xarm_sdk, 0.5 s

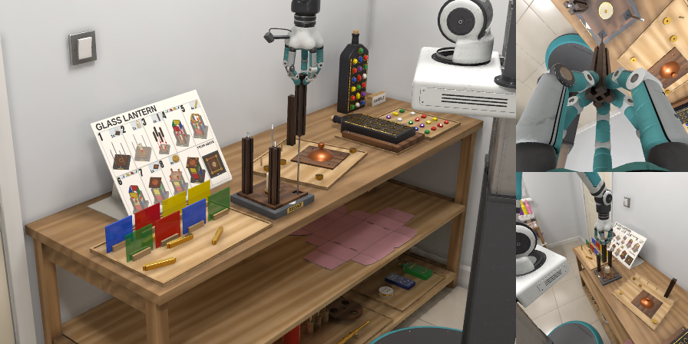R 478 -70 375, 1 2 -100, -49 -87 -2, 16, tips 0 -20 146, 16 -4 145, 7 13 144, -7 13 144, -16 -4 145. Base. Camera 100 2000 988, 22 -89 -39, -97 -24 1
arm.set_servo_cartesian([477.6, -70.4, 375.3, -178.8, 0.1, -29.1])
arm.set_gripper_position(88)
arm.move_thumb(0.0, -19.6, 146.0)
arm.move_index(15.8, -3.8, 145.1)
arm.move_middle(6.6, 12.8, 144.3)
arm.move_ring(-7.2, 12.7, 144.2)
arm.move_little(-15.9, -4.1, 144.5)
base.move(0.0, 0.0, 0.0)

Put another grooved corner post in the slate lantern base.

arm.set_servo_cartesian([477.1, -69.8, 346.4, -178.8, 0.0, -29.1])
arm.set_gripper_position(111)
arm.move_thumb(-1.0, 16.4, 117.0)
arm.move_index(-24.7, 0.7, 109.1)
arm.move_middle(6.6, -18.2, 125.3)
arm.move_ring(-5.2, -18.3, 123.2)
arm.move_little(23.1, -0.1, 110.5)
